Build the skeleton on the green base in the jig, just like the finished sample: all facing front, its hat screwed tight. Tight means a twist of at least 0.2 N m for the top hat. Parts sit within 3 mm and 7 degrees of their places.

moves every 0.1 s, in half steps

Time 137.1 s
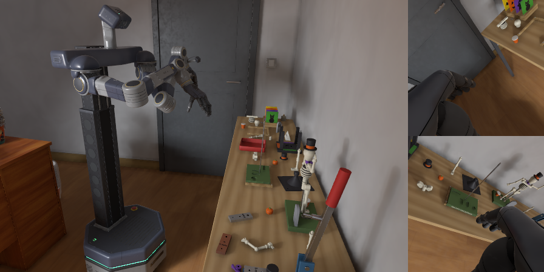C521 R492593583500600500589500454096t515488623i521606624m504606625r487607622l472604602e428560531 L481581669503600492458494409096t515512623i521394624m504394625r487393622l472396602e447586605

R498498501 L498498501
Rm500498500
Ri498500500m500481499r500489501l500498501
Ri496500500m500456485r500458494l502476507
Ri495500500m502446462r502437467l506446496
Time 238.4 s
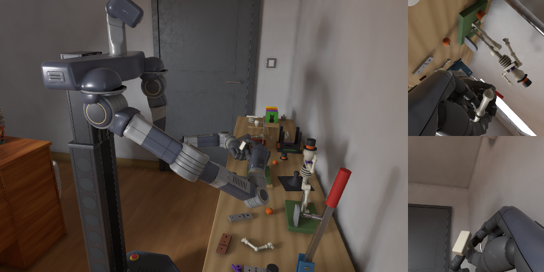C521 R543607510484499599543410506000t515537624i516557626m507543568r490541560l478540555e486590436 L545610517516433428468427560009t515471624i515437626m506457574r490460566l479462559e450632560

Lt500496500i501507500
L498498501t500496500i501506500
Lt500496500i501506500
Li500502499
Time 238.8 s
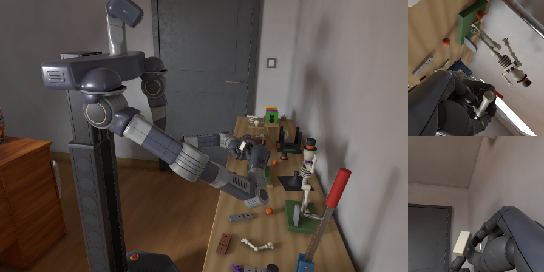C521 R543607510484499599543410506000t515537624i516557626m507543568r490541560l478540555e486590436 L546610517516433427468427560003t515468625i516442626m506457574r490460566l479462559e450632560

Lt500496499i500506498l500499500
Lt501492497i501510496m500500497r500500497l500499498
Lt501492497l501500497
Lt501491497i502510497m500500497r500500497l501499497
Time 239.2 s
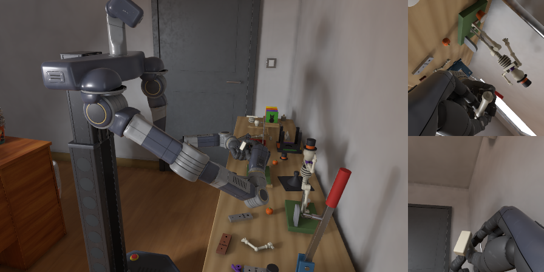C521 R543607511484499599543410506000t515537624i516557626m507543568r490541560l478540555e486590436 L546610517516433427468427560002t515467624i516443625m506457571r490460563l479461557e450632560

Lm500500497r500500497l501499498
Lm500500497r500500497l500500498
Lm500500497r500500497l500500498
Rt501503499
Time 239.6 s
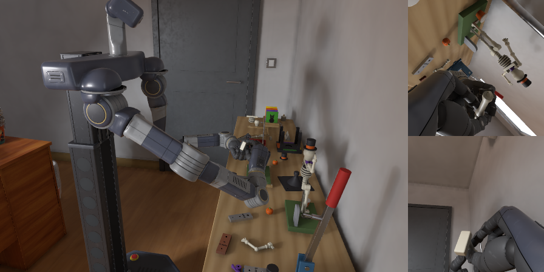C521 R543607510484499599543410506000t515537624i516557626m507543568r490541560l478540555e486590436 L546610517516433427468427560001t515466624i517443626m506456568r490460559l479460554e450632560

Rt500501500i500498500 Lm500500497r500499497l500499498
Rt500499500i500501500
Rt500498500i500502500 Lm500500497l500499498
Rt500497500i500504500
Rt500496500i499505500 Lm500499498r500499499l500499499
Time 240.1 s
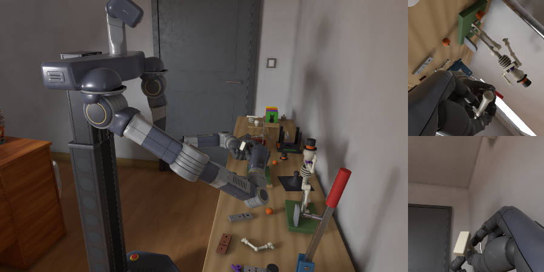C521 R543607510484499599543410506002t515535624i516559626m507544568r490541560l478540555e486590436 L546610517516433428468427560001t515466624i517443626m506456564r490459557l478459552e450632560

Rt500494500i499507499m500500502r500500502l500500502
Ri499505499r500500503
Rm500500502r500500503 Lt502492498r499499499
Rm500500502l500500502
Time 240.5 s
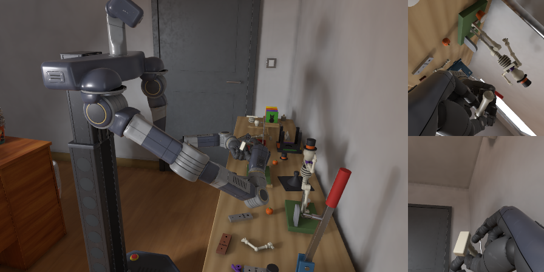C521 R543607510484499599543410506011t515529624i515566625m507544570r490541563l478540557e486590436 L546610517516433428468427560002t515467624i517443626m506455563r490458556l478458551e450632560

Rm500500502r500500502
Ri500499500m500500502
R497500497i500499500m500500502r500500502l501500501
R501500482m500500502r500499501
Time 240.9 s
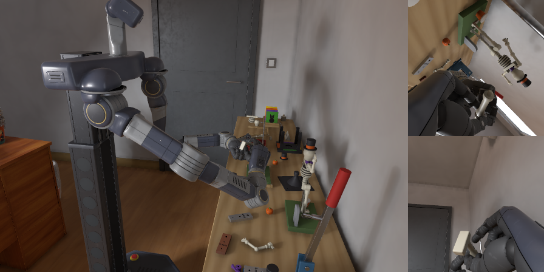C521 R543607510484499599543410506011t515529624i515565625m507543573r490541565l478540558e486590436 L546610517516433428468427560002t515467624i517444626m506455563r490458556l478458551e450632560

R504498465m499500502r500499501
R504498456l500499501
R504498452m500500501
R506498442
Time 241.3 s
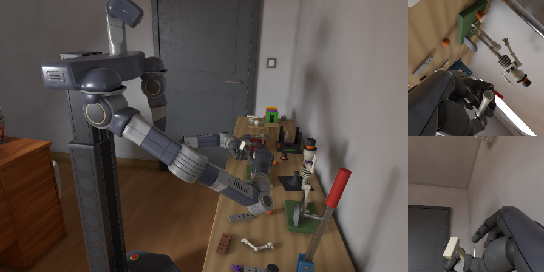C521 R545607500484499599543410506011t515529624i515565625m506543574r490540566l478539559e485590434 L546610517516433427468427560002t515467624i517444626m506455563r490458556l478458551e450632560

R509498432
R507498438
R504500452
R501498473
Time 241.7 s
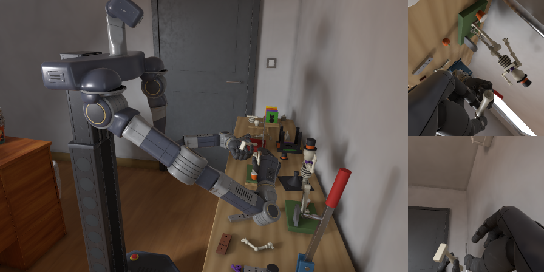C521 R547608487484499599543410506011t515529624i515565625m507543574r490540566l478539560e484592434 L546610517516433427468427560002t515467624i517444626m506455563r490458556l478458551e450632560

hold
hold
hold
hold
R482484504
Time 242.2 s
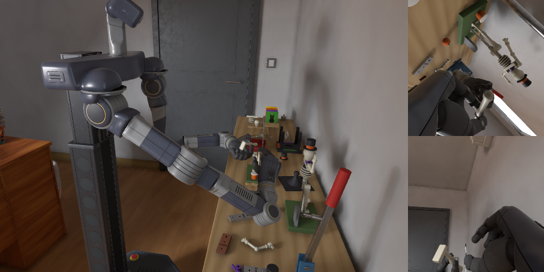C521 R547607487484499599543410506011t515529624i515565625m507543574r490540566l478539560e484592435 L546610517516433428468427560002t515467624i517444626m506455563r490458556l478458551e450632560

R466470507
R450458505
R440450508
R439448510
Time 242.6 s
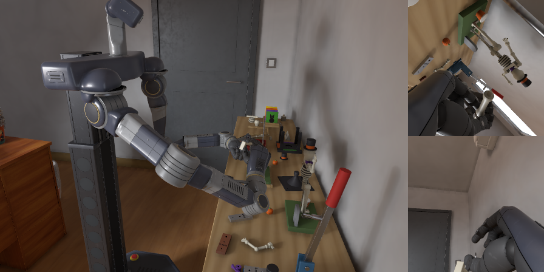C521 R536598489484499599543410506011t515529624i515565625m507543574r490540566l478539560e479583416 L545610517516433427468427560002t515467624i517444626m506455563r490458556l478458551e450632560

R445452510
R456462509
R466472507
R480482505
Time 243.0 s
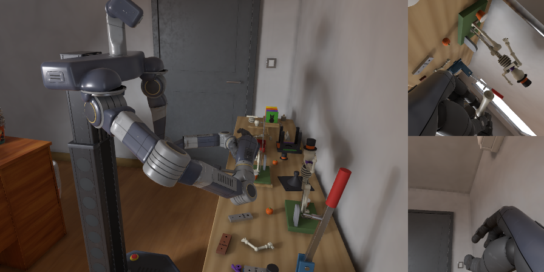C521 R528590491484499599543410506011t515529624i515565625m507543574r490540566l478539560e473577406 L545610517516433427468427560002t515467624i517444626m506455563r490458556l478458551e450632560

R492492502
hold
hold
hold
L493500510509496500500
